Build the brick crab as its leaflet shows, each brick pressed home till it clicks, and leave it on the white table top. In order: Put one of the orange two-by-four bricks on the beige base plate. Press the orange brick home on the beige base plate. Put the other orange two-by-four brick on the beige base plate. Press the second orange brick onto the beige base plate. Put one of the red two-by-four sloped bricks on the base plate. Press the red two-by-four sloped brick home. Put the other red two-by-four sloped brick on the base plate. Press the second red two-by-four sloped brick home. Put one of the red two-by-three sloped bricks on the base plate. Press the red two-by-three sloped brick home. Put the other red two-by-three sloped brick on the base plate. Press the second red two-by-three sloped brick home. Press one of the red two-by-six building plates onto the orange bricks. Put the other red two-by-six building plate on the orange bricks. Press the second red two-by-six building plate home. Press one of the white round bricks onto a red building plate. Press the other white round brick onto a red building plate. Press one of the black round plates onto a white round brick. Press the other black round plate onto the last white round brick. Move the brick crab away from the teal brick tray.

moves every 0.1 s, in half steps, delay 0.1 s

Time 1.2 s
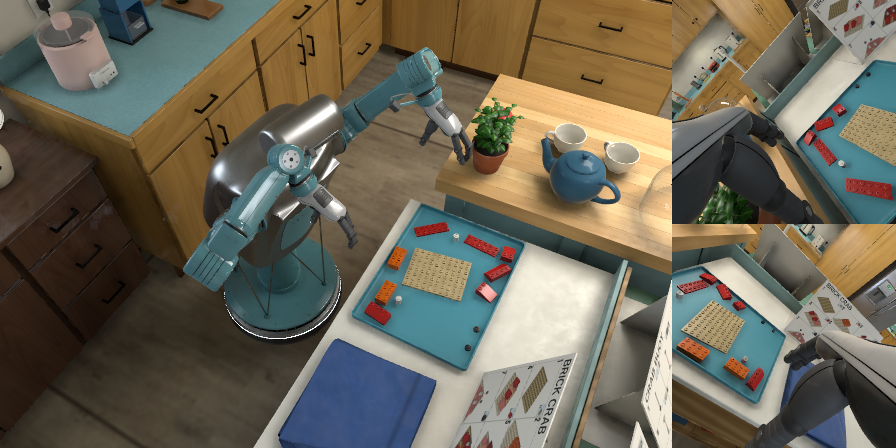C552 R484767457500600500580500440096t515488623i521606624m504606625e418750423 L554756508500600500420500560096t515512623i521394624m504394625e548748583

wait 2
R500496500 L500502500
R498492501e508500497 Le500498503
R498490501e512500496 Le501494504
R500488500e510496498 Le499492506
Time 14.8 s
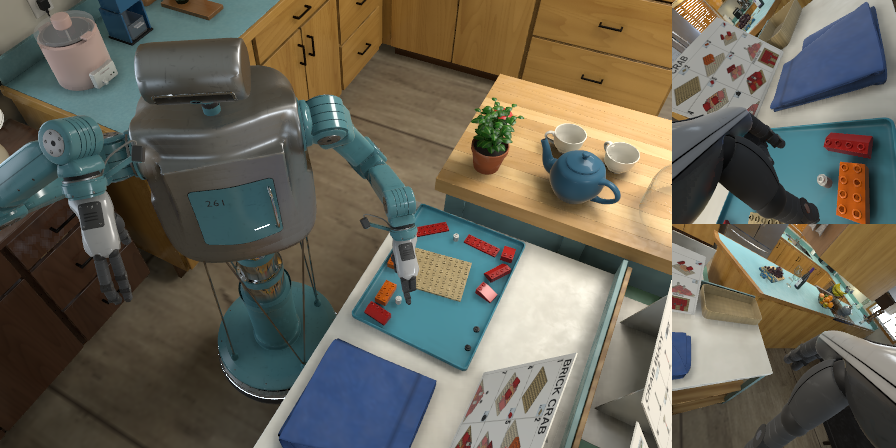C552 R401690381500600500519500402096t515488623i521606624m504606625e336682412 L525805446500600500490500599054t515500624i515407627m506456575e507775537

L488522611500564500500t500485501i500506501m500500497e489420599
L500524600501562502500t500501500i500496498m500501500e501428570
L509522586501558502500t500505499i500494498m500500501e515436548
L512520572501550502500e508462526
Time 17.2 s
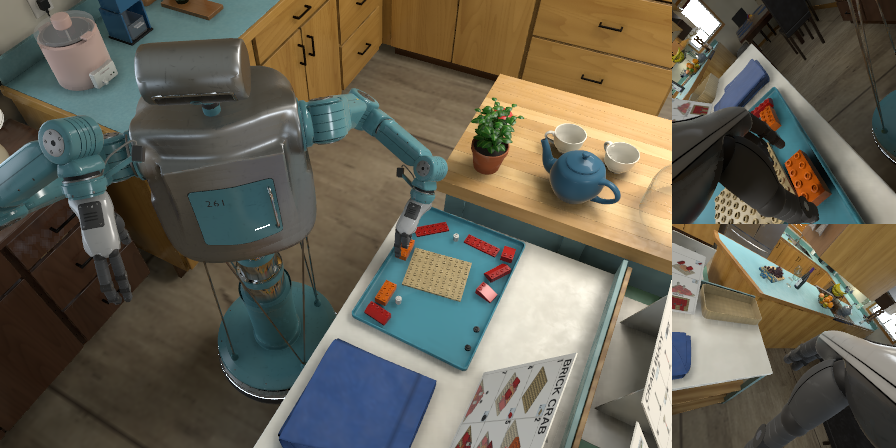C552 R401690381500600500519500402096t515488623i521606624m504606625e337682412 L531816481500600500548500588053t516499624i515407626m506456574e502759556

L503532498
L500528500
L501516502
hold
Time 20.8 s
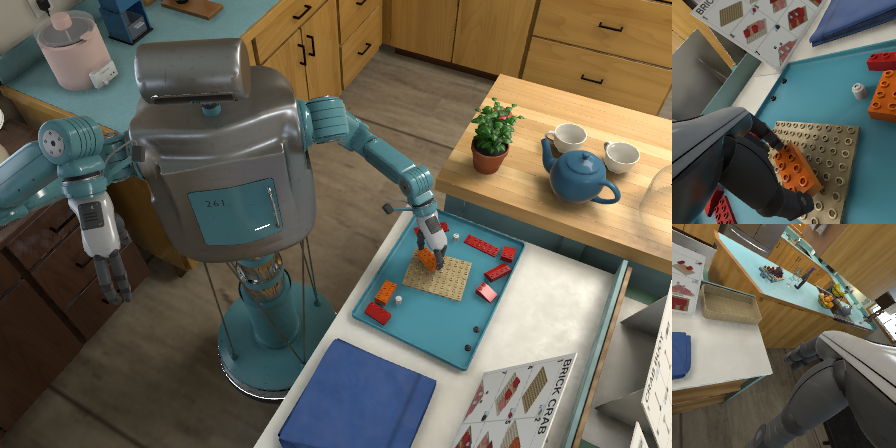C552 R401690381500600500519500402096t515488623i521606624m504606625e336682412 L548814466499600500439500579039t515491624i515418625m506455563e495772546

L529498472500438500500e504542446
L528498473502442499500e511536446
L526498477500448497500e509532447
L518504485500462497500
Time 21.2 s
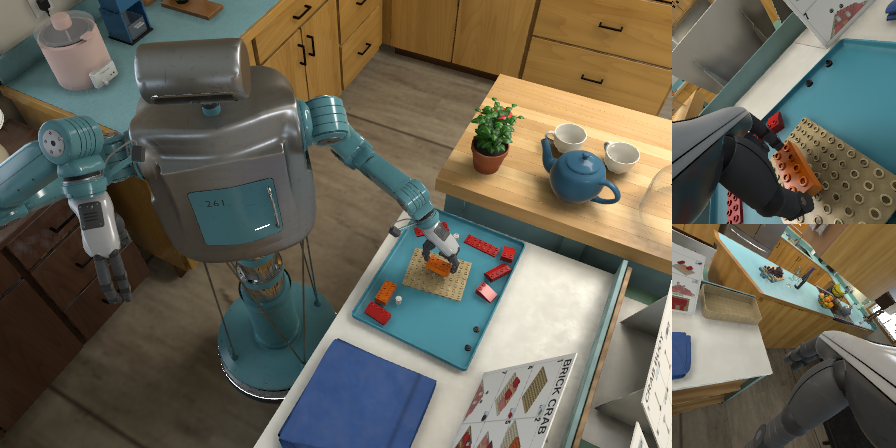C552 R401690381500600500519500402096t515488623i521606624m504606625e336682412 L554814460500600500412500548039t515491624i515418625m506455563e497780534

L509516491500480500500
L502516496500492500500
L502510499
hold
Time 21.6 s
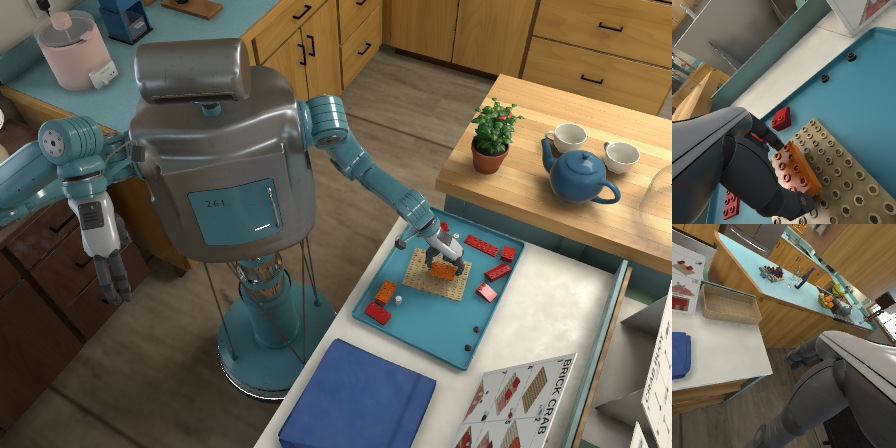C552 R401690381500600500519500402096t515488623i521606624m504606625e336682412 L555817459500600500408500539039t515491624i515418625m506455563e495783530

L500500500
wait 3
L501500502
hold
hold
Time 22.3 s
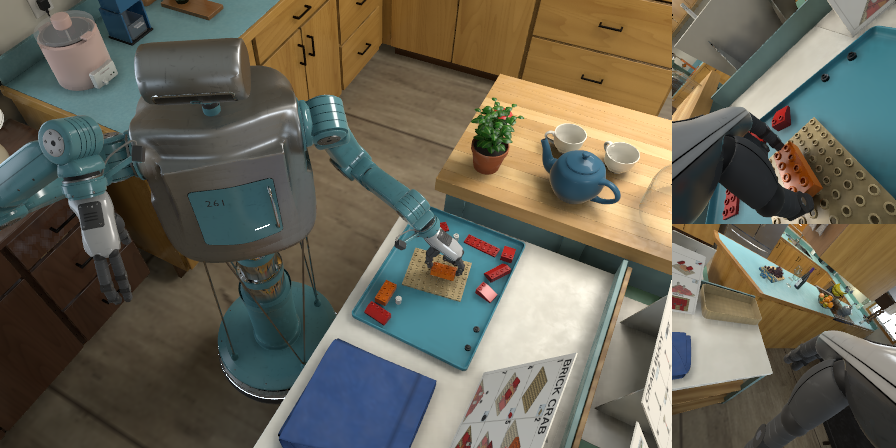C552 R401690381500600500519500402096t515488623i521606624m504606625e336682412 L555817459500600500408500539039t515491624i515418625m506455563e495782531

hold
L502506503e504494509
L502512506497502500500e507488517
L501512504e510488518
L498508501e511492512
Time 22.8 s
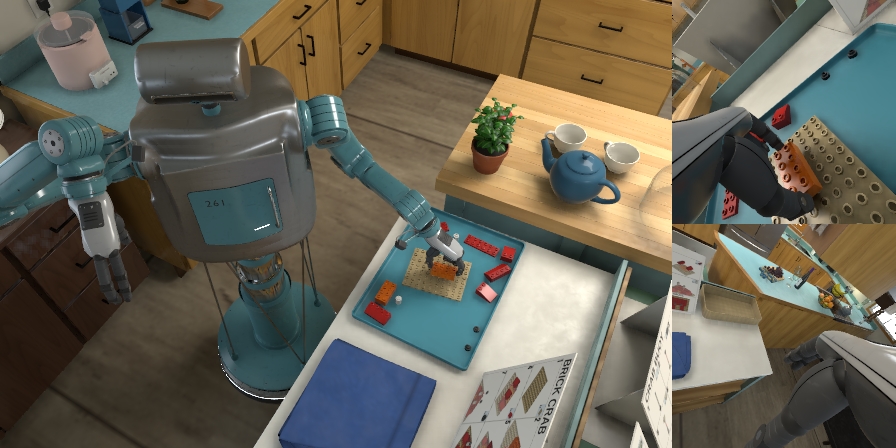C552 R401690381500600500519500402096t515488623i521606624m504606625e336682412 L555818460500600499408501540039t515491624i515418625m506455563e496781533

Le508496504
hold
L500504500
hold
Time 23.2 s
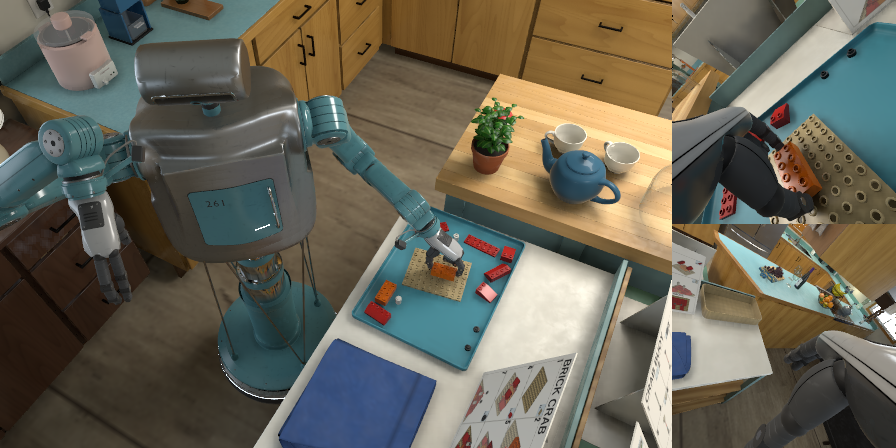C552 R401690381500600500519500402096t515488623i521606624m504606625e337682412 L555819460500600499408501540039t515491624i515418625m506455563e497780534

hold
L499502498502498499500
hold
L497502500
L497502500
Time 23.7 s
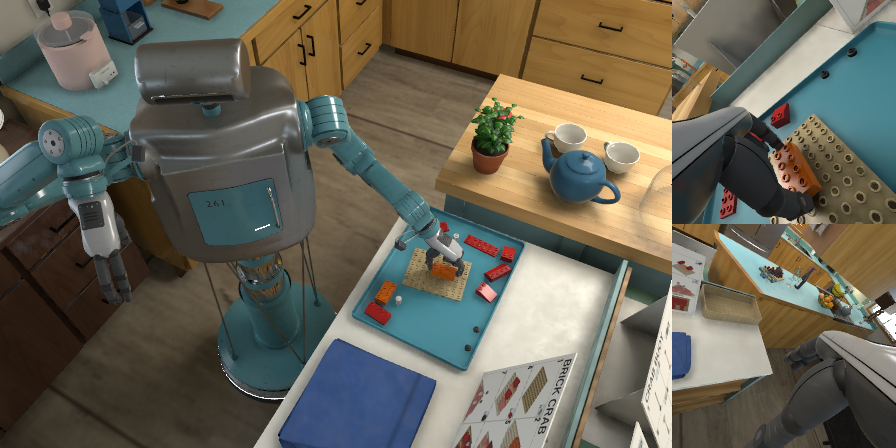C552 R401690381500600500519500402096t515488623i521606624m504606625e337682412 L555819460501600499408501539039t515491624i515418625m506455563e497780534

hold
hold
L499506498t501475496i503524496
L499510498t501473496i503527495
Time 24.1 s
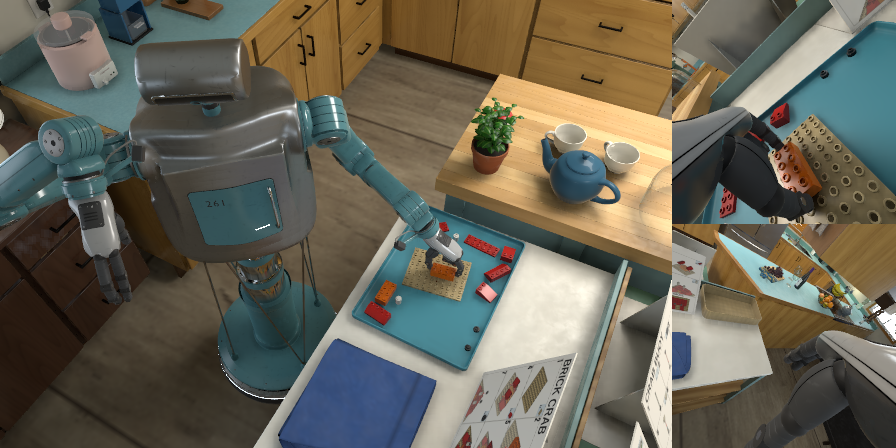C552 R401690381500600500519500402096t515488623i521606624m504606625e337682412 L555819460501600499408501539039t515491624i515418625m506455563e497781534

L498512501t501471495i503528495
L498516501
L498520501
L497522502
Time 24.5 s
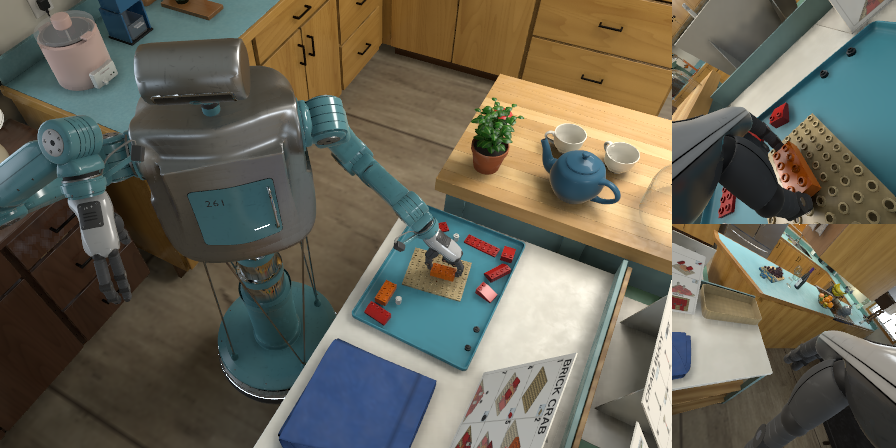C552 R401690381500600500519500402096t515488623i521606624m504606625e337682412 L555819460502600499408502539039t514490624i514418625m506455563e496781534

hold
hold
hold
L498514501t502479498i503521497
L500508500t501493500i501507500
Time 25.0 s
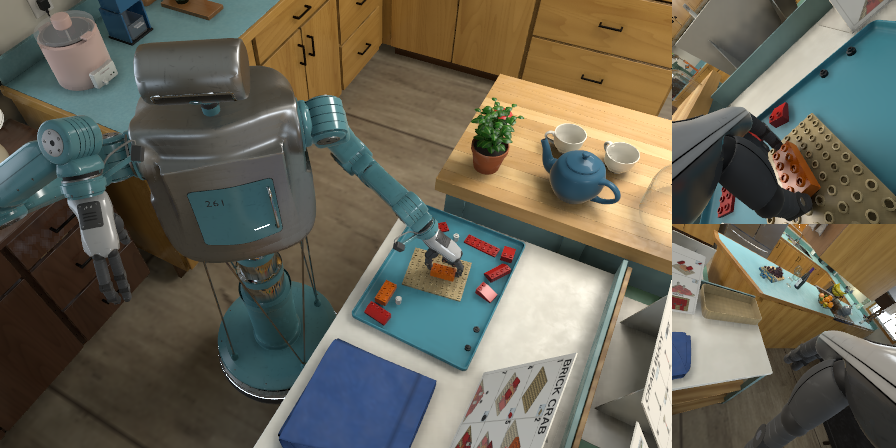C552 R401690381500600500519500402096t515488623i521606624m504606625e337683412 L555820460502600499408502539039t514490624i514418625m506455563e496781534

L499504498t500501500i500499500
L499500498t500501500
L499496498t500502500i500499500
L502492499t500502500i500499500
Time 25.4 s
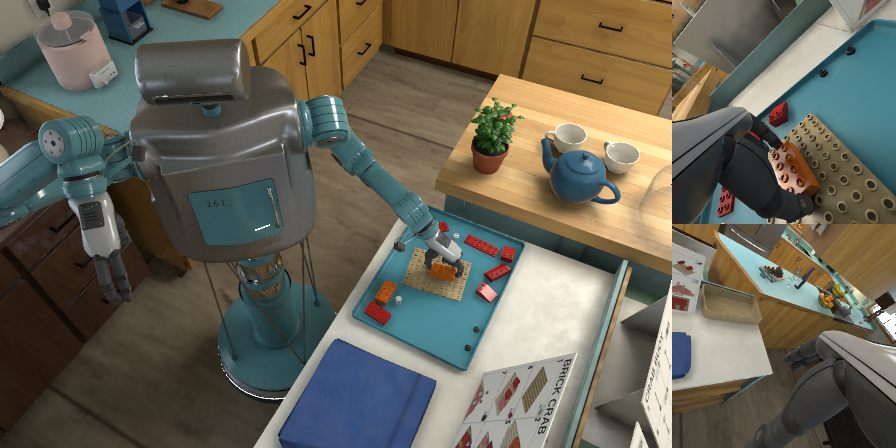C552 R401690381500600500519500402096t515488623i521606624m504606625e337683412 L555819460501600499408501539042t514492624i514415625m506455563e497781534

L502480499t500505500i500495500m500500502
L504470499t500509500i500491500m500501505
L523474491t501506500i501493500m500500506
L541486481501500502500m500500506
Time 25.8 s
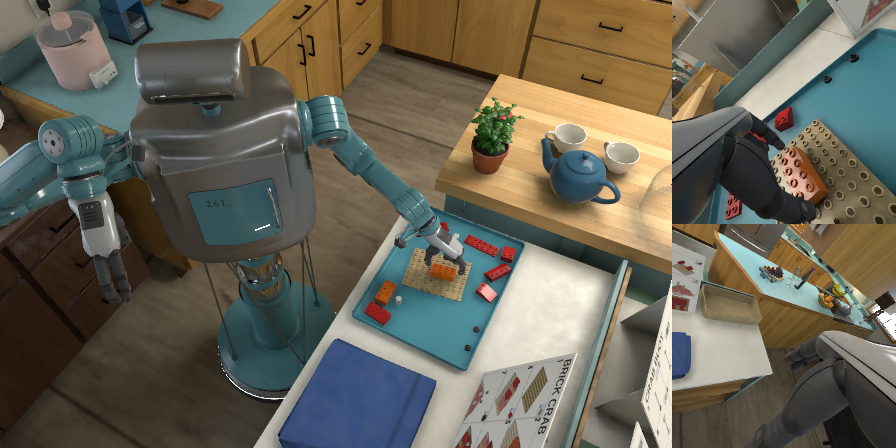C552 R401690381500600500519500402096t515488623i521606624m504606625e337682412 L557814459501600499408501539053t514500624i514408625m506456567e500781532

L548496478t501500500m500500506
L543500482501500502500m500501505
L526508489
L509516496
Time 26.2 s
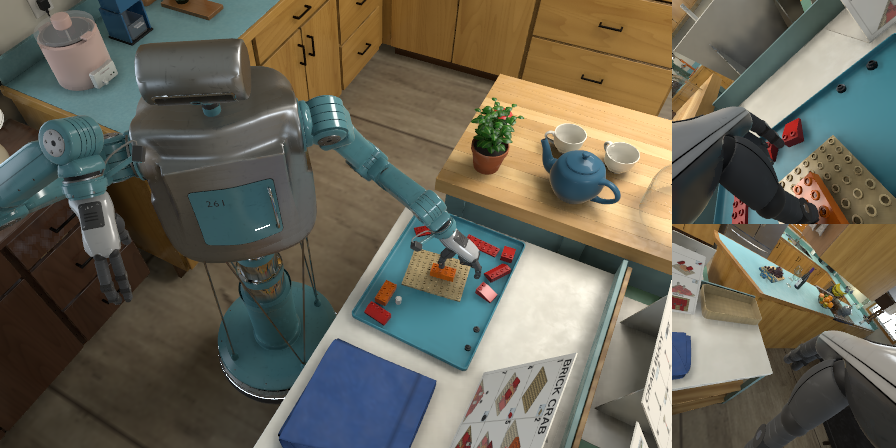C552 R401690381500600500519500402096t515488623i521606624m504606625e337682412 L565815455500600500408500539053t515500624i515407625m506456574e507781527

L498518501
L495522503
L496528505
L495532506
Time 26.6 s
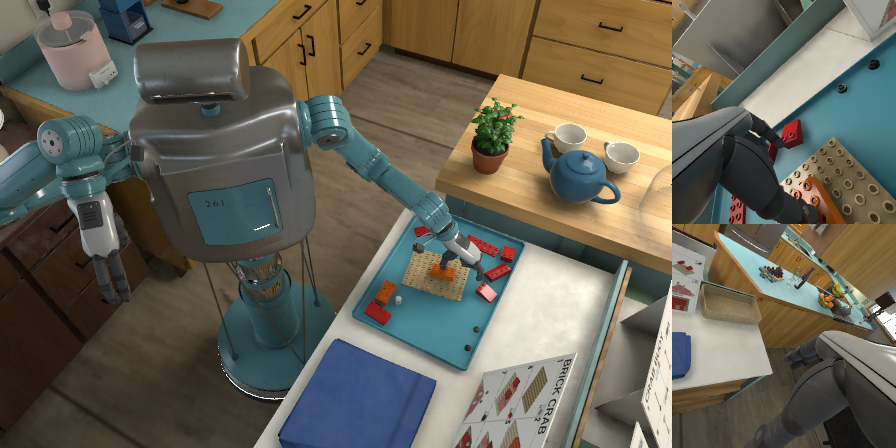C552 R401690381500600500519500402096t515488623i521606624m504606625e337682412 L565815455499600500408499539054t514501624i515407625m506457574e507781527

L496532508t502498501
hold
L497524507t503499501
L498514504
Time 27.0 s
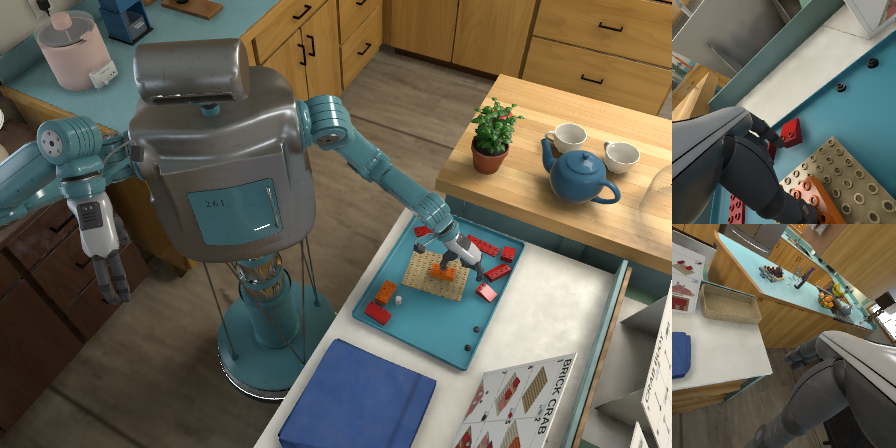C552 R401690381500600500519500402096t515488623i521606624m504606625e336683412 L565816455498600501408498539053t514500624i515407625m506457574e508781526

L500506503e492498510
L498496501t503499500e495496511
L498488501
L500482500t501499500
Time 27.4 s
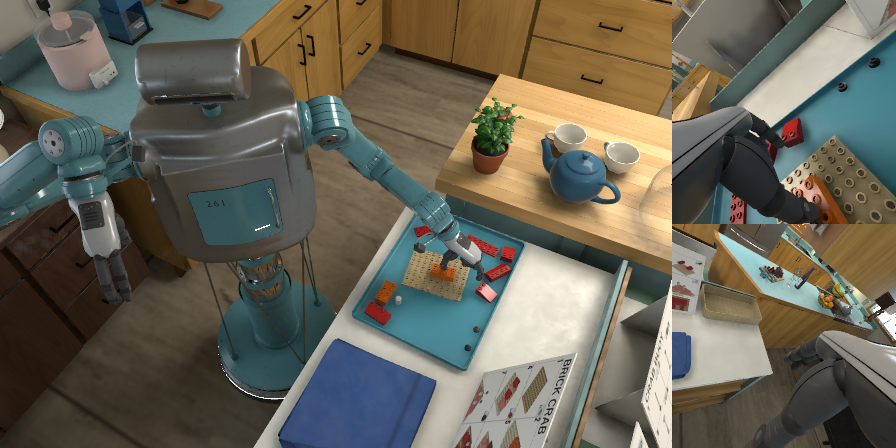C552 R401690381500600500519500402096t515488623i521606624m504606625e337682412 L565814455499600501408499539052t517499625i515407625m506457574e508780527

L500488500t499501500
Lt498501500
hold
hold
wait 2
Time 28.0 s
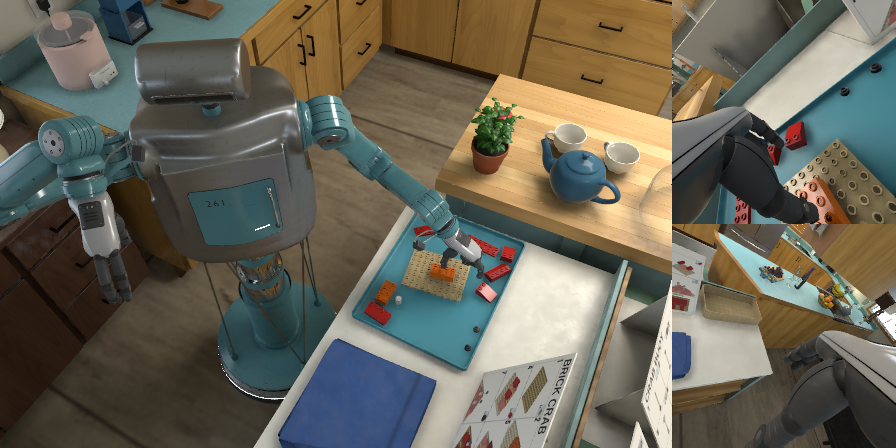C552 R401690381500600500519500402096t515488623i521606624m504606625e337682412 L565813455500600500408500539053t515500625i515407625m506457574e508780528

L499508498
L497516500
L498518501
L498516501
L497520502
